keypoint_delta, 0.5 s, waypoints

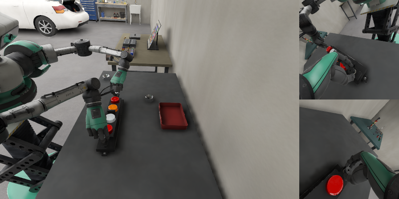R -168 509 429, 1 100 0, 36 0 -93, 21, tips 15 28 125, 24 64 126, 6 65 125, -10 40 66, -21 39 60. L -176 509 772, 0 100 -1, 43 1 90, 21, tips 15 -28 125, 24 -64 126, 6 -65 125, -10 -40 66, -21 -39 59. Base. Camera 596, 3 58 81, 100 -5 0

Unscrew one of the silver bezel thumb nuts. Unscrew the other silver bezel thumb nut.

R499499500495500468504500529t503528489i498484495m499487494r500500497l501500497 L499500500474499485526500519t502477491i498514495m500510496r500500496l501500497 B500500500
